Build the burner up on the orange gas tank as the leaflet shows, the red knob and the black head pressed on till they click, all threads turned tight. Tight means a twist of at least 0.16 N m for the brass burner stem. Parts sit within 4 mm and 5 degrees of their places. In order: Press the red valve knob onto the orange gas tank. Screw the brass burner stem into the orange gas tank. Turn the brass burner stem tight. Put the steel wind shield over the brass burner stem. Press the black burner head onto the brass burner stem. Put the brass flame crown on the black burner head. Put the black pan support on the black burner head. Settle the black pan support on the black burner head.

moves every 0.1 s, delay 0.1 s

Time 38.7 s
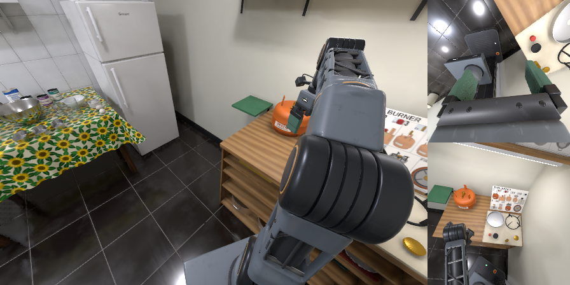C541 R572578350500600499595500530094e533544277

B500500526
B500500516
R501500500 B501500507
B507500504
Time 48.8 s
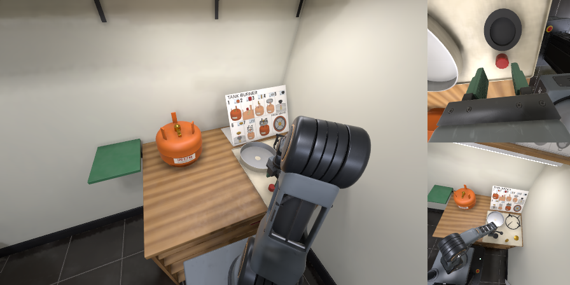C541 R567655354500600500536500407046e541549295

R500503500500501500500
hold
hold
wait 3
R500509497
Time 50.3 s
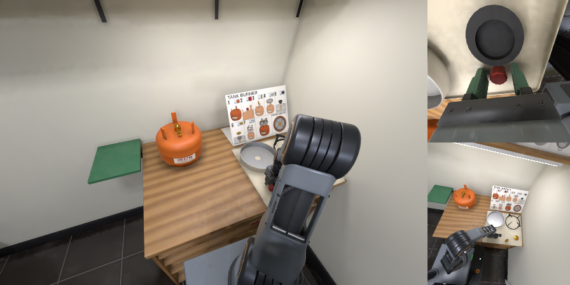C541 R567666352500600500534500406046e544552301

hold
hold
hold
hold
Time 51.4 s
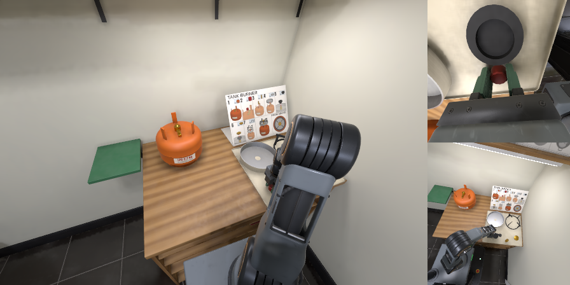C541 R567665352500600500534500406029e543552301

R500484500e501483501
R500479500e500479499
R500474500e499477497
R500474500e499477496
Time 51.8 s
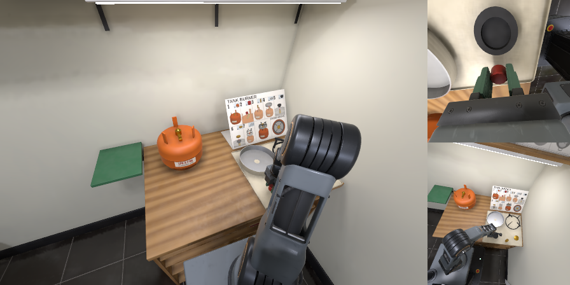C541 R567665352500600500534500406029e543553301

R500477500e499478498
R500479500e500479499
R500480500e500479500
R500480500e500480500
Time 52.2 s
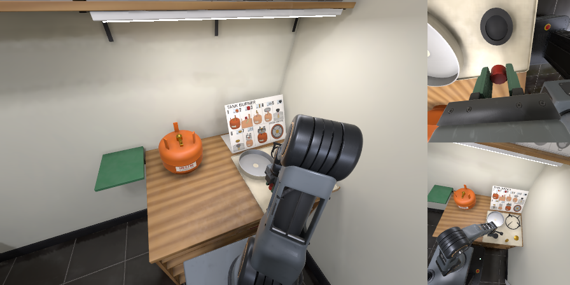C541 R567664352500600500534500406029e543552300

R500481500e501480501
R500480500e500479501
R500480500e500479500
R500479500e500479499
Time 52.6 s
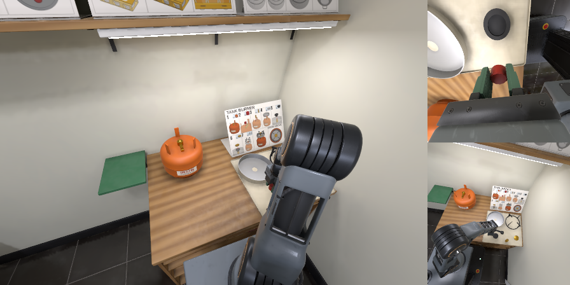C541 R567664352500600500534500406029e543552300

R500479500e500480499
R500480500e500480500
R500480500e500479500
R500480500e500479501
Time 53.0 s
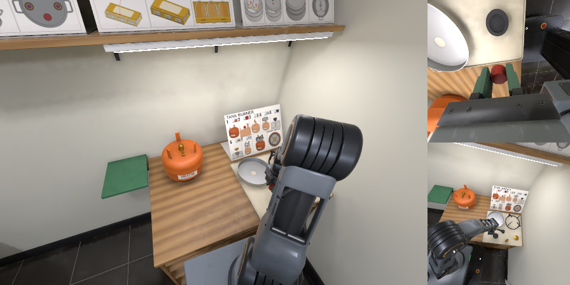C541 R567664352500600500534500406029e543552300

R500479500e500479500
R500480501e500480500
R500483500e501481501
R500487500e502482504
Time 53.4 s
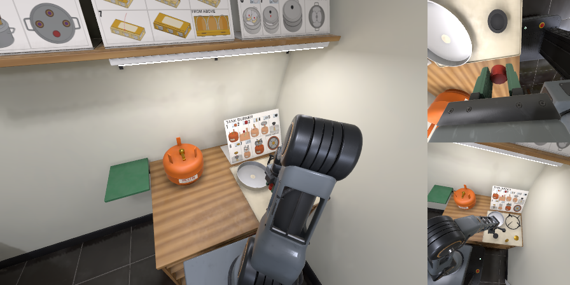C541 R567664352500600500534500406029e543552300

R500493500e502489503
hold
hold
hold
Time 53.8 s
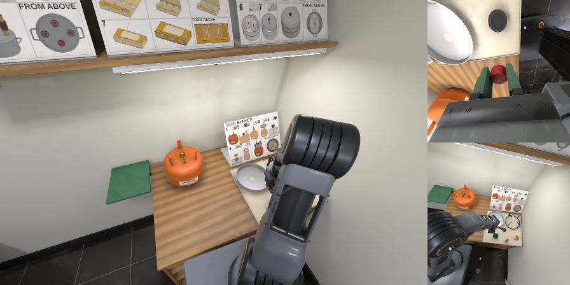C541 R567666352500600500534499406029e544552301

hold
R498500501
R489498504
R478497509
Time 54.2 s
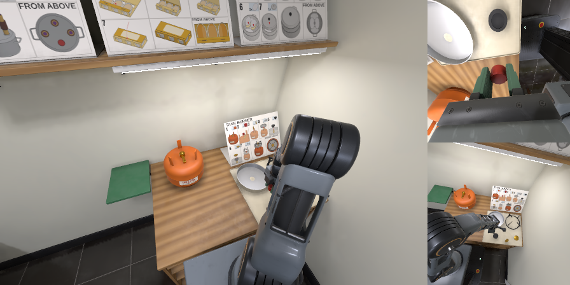C541 R566666352500600500534500406029e543552301

R466495513
R458494517
R453494519501499501500
R452494519
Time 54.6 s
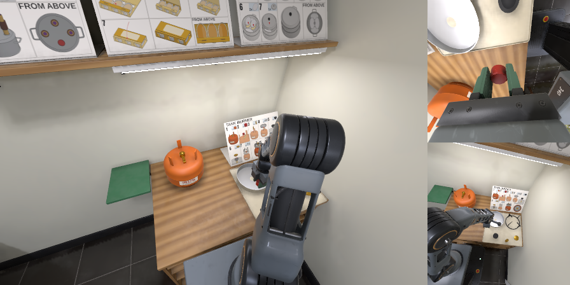C541 R551664359501600500534499406029e538551302

R451494519
R451494519
R451494520
R451494520
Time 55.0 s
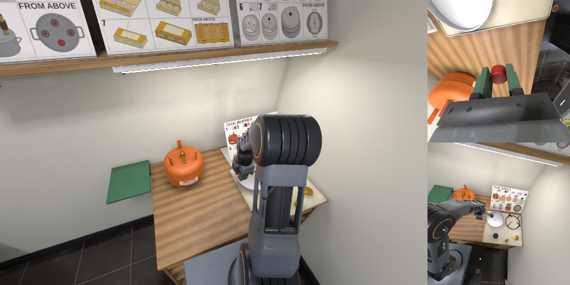C541 R530661367501600500535500406029e530552305

R450495519
R451495519500499501500
R451494520
R451494520
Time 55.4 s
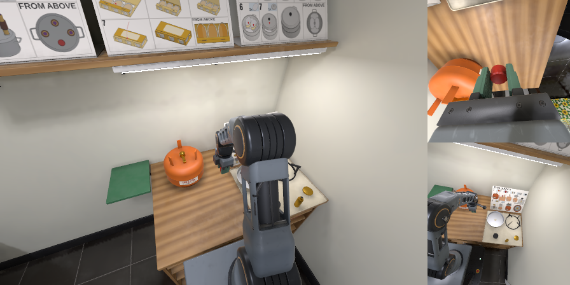C541 R510659376500600500536500407029e522555310

R451495520
R451496519
R452496519
R452496519500499501500
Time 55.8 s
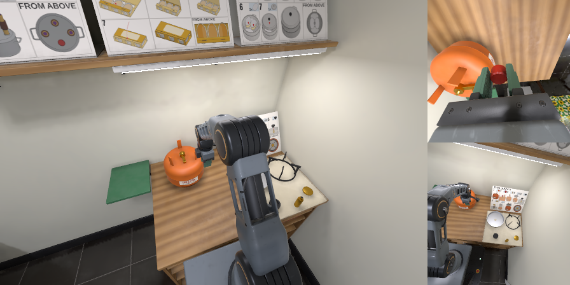C541 R489657384500600500536500407029e514561316

R451496520
R452497519
R456499518
R463501515
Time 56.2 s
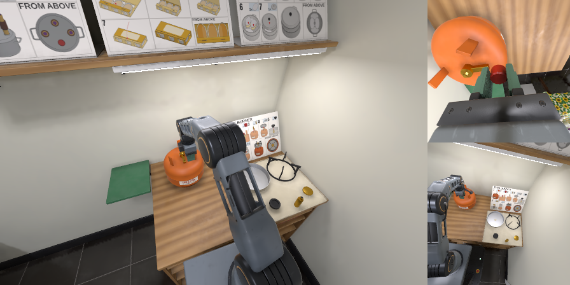C541 R468655393500600500536500407029e504570322

R475505510
R487508505
R495506503
hold
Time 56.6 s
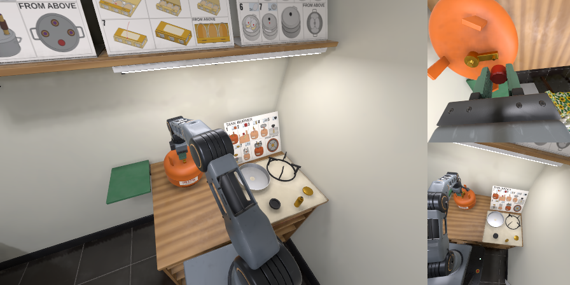C541 R459658397500600500536500407029e497578326

R500500500
hold
hold
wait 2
R503508505
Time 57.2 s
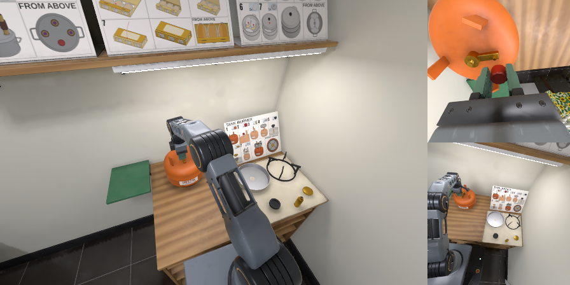C541 R458658397500600500536500407029e497579327

R506516509
R505519508
R503517504
R501514501
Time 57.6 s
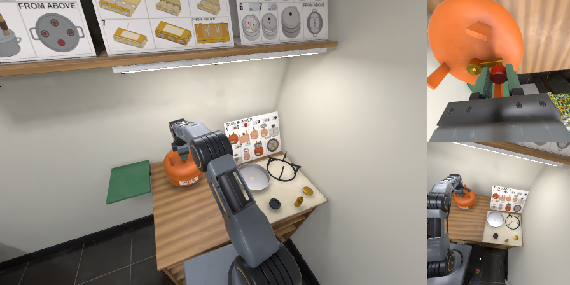C541 R460663399500600500536500407029e497582329

R500513500
R500511500
R501510500
R501511500
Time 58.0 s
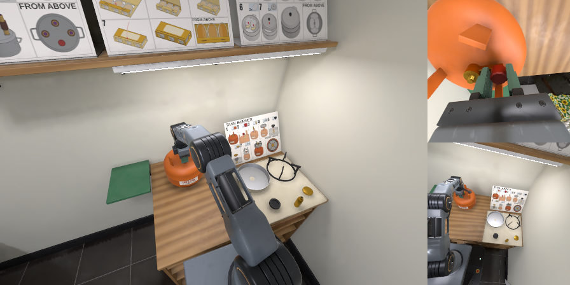C541 R460668400500600500536500407029e496585331

hold
hold
R501507500
R501504500
R501500500
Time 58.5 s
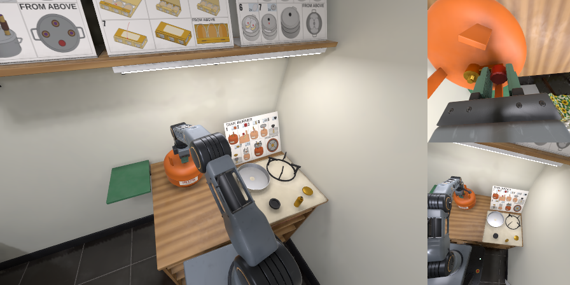C541 R460668400499600501536501407029e497585331

R501497500
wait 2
R501497500500500500510
R501497500500500500509
hold
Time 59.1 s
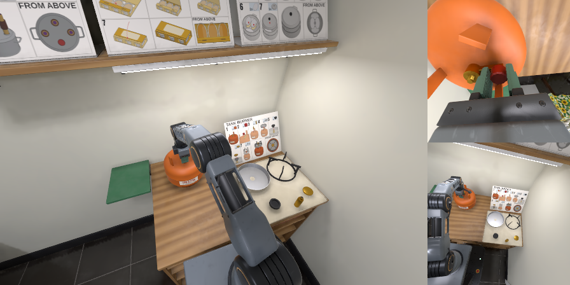C541 R460668399500600500536500407029e497584330

hold
R500498500
hold
hold
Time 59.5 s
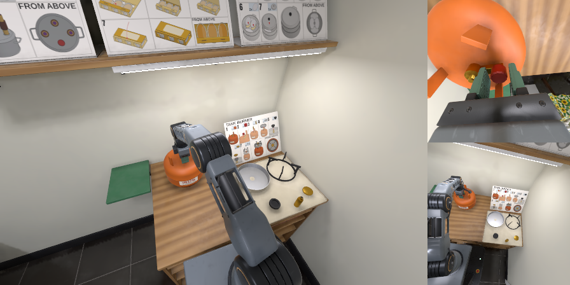C541 R460667400500600500536500407038e497584330

hold
R501489500
R504477499500501499500
R514472497500504499500
R527475493500506499503
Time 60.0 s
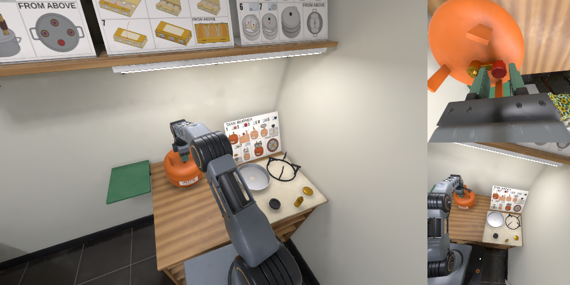C541 R461662399500600500536500407038e498582329

R540481491500507498500
R549485488501508498500
R553490487501508497500
R554493487500508497500
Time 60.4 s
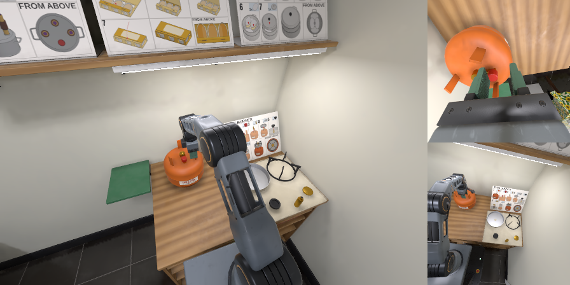C541 R476653395502600501526501403041e506570323

R554497487500508497500
R555499487500508497500
R555500486500508497503
R555501487500509497500
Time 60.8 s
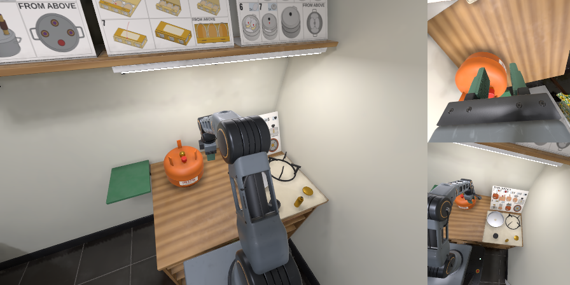C541 R499651390506600501515500401041e516561317

R555503487500509497500
R554504486500508498500
R553505486500508498500
R554506486500508497500
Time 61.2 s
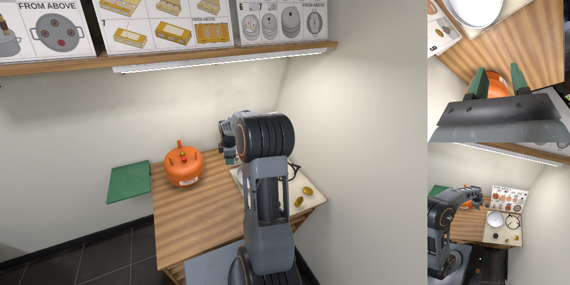C541 R523652383509600501502500400044e525556312

R554507487499508497500
R554508487499508497503
R554510487500509497500
R553511486500508497504
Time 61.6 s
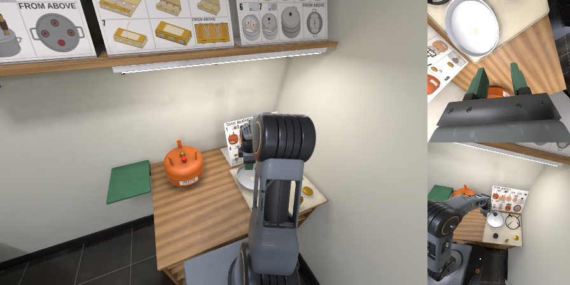C541 R546655377513599499490500401044e533555310

R553512486499508497500
R553513487499508497500
R552514487500508497500
R552516486500509497500
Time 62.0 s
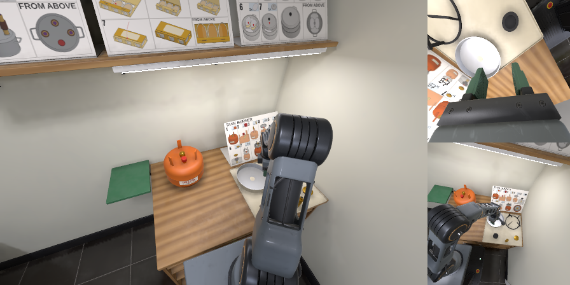C541 R569660371516599496478500403048e541556311

R551518487499509497500
R550521488499508497500
R548524487499508497500
R547527487499508497500
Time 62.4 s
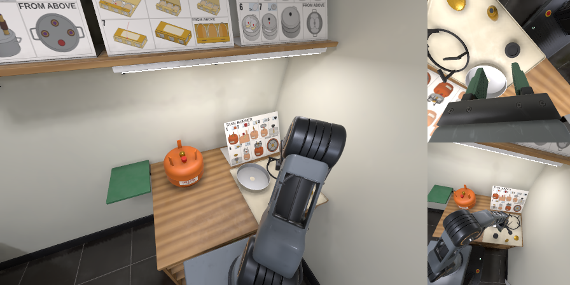C541 R590668365519598493465500406048e552561313

R541532488499508497500
R534535490499507497500
R523533493500505498500
R513526496500503499500
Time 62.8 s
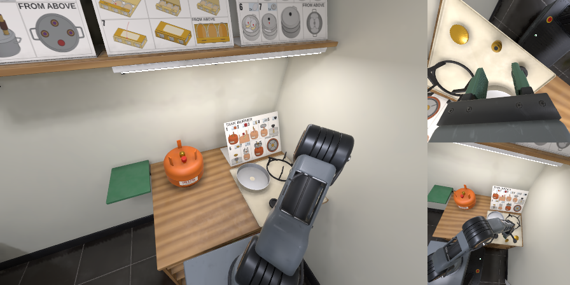C541 R608681359521597489455500411048e563570318

R505514499500502499500
R501505500
hold
hold
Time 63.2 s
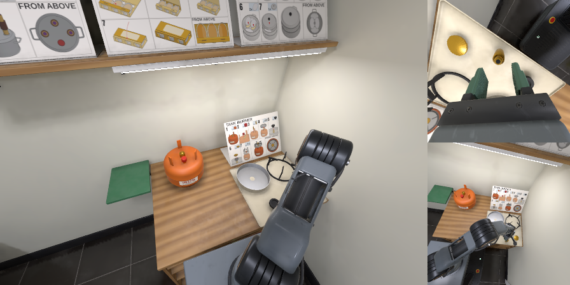C541 R611688358522597488452500412048e567575320

hold
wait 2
R502507500
R504516499
R506522497
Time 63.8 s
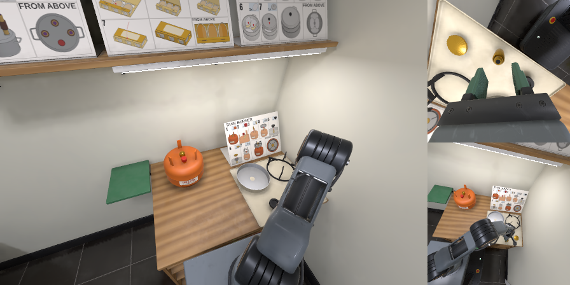C541 R611689358522597488452500412048e567576321

R506523497
R506523497
R505523497
R505520498
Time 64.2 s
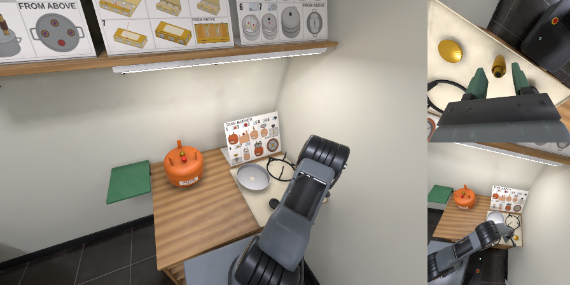C541 R614699356521597488452500412048e571582323

R504515498
R502509499
hold
hold
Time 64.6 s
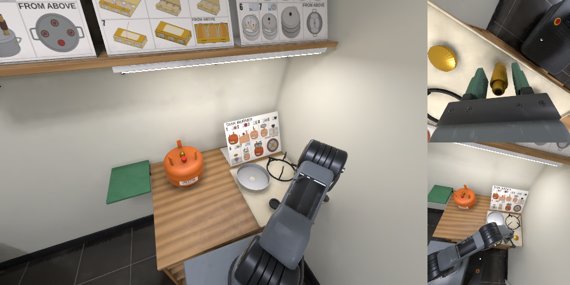C541 R615706356521597488452500412048e574588325

R500499500500500500468
hold
hold
hold
hold
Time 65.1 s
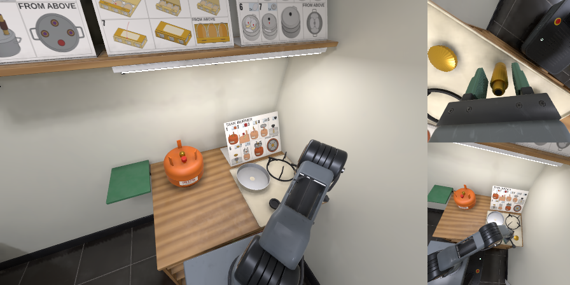C541 R615706356522597488452500412047e574587325

hold
hold
hold
hold
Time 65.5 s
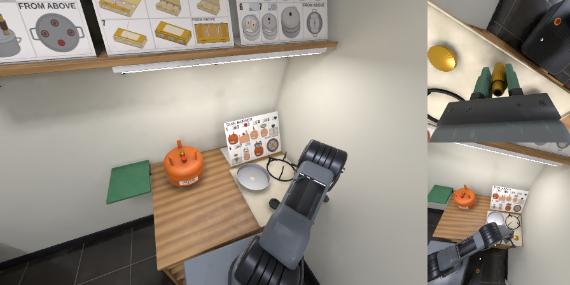C541 R615706356521597488452500412028e574587325

hold
R500487500500497500500
R499472500500493500500
R497459501500487500500
R495453502500483500500
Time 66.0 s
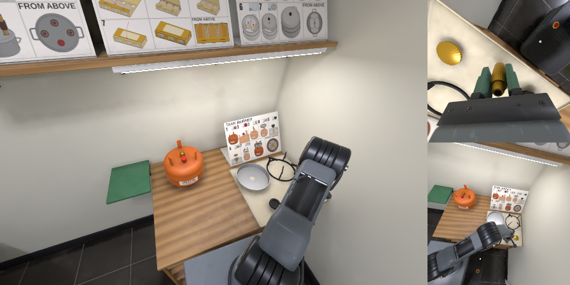C541 R615698356522597490458500409027e572583323

R493449504500481500500
R490450504500481500500
R486451505499481500500
R482452507499480500500
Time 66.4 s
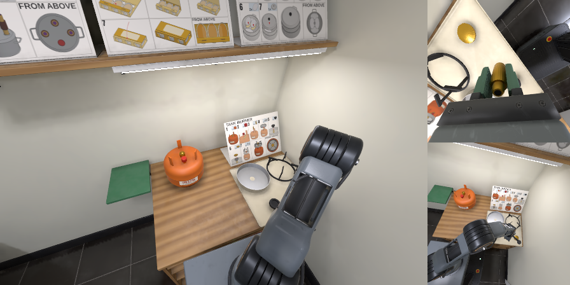C541 R612677357524597497485501401027e564568315

R478455508500480500500
R475457509500481500500
R471459511500481500500
R467462512500480500500
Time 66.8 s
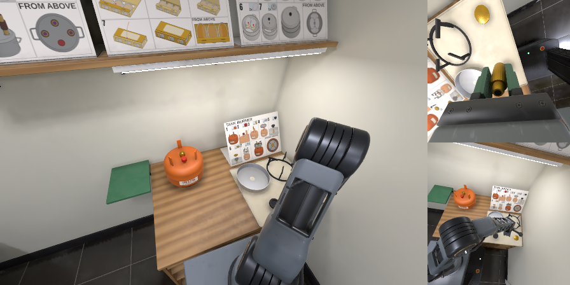C541 R602658361525597504514500401027e554557306

R464466513500480500500
R462469514500481501500
R459472515500481501500
R457475516500480500500
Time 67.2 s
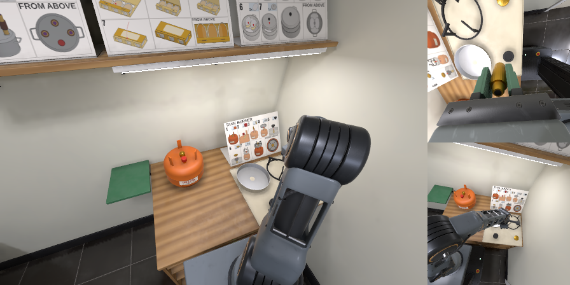C541 R587644367522597511542501409027e544551298

R455478516499480500500
R454481516499481500500
R453484517500481501500
R452486517500480501500
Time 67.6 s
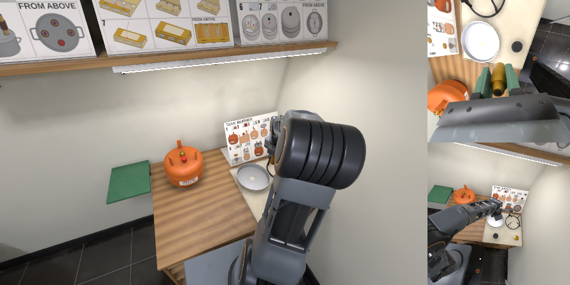C541 R568635374519597516566499425027e537548293

R451488517500480500500
R451490517500480500500
R451493517500480501500
R451495518501481501500
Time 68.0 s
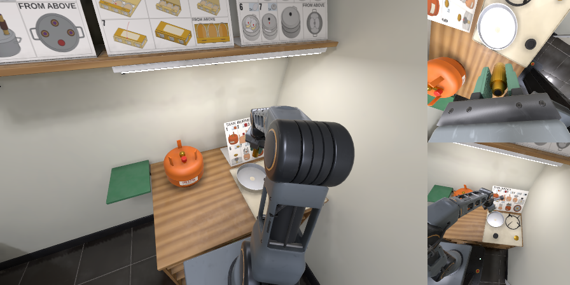C541 R547630381513597521585499448027e532547293

R451497517501481500500
R450498517500480500500
R450500517500480501500
R450501517500481501500
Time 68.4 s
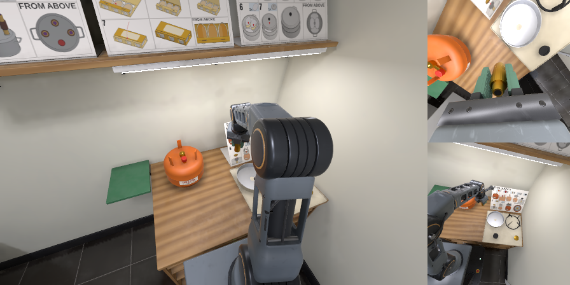C541 R526629388507597524597499475027e528549297

R450502517500481500500
R450504517500480500500
R450506517500480501500
R451506517500481501500
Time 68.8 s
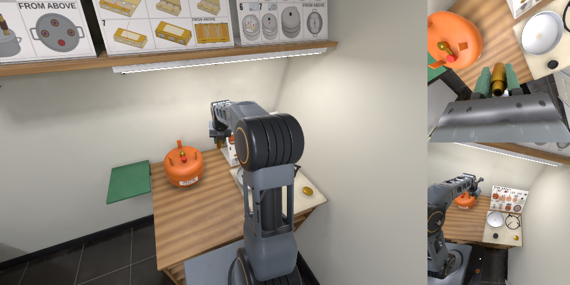C541 R505630396500597524600500504027e523552304

R451507516500481500500
R451509516501480500500
R452511516501480500500
R452512516500481501500
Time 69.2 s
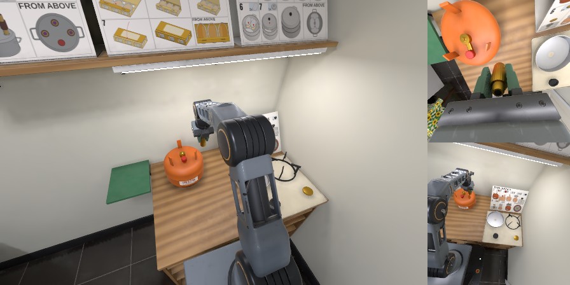C541 R484633403493597523595499532027e515559313

R452514516500481501500
R453516515500480500500
R456518514501481500500
R462520513501483501500
